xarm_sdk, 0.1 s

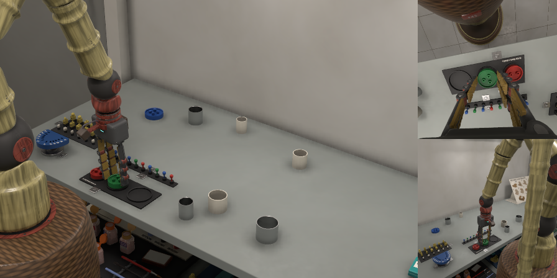R 377 9 40, 6 -1 -100, 18 98 0, 50. Base. Camera -763 -1096 1063, 71 50 -50, 58 -82 0
arm.set_servo_cartesian([377.3, 9.1, 40.0, -180.0, 3.4, 169.6])
arm.set_gripper_position(325)
base.move(0.0, 0.0, 0.0)

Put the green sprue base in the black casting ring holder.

arm.set_servo_cartesian([377.7, 8.9, 35.4, -180.0, 3.5, 169.6])
arm.set_gripper_position(294)
base.move(0.2, 0.0, 0.0)
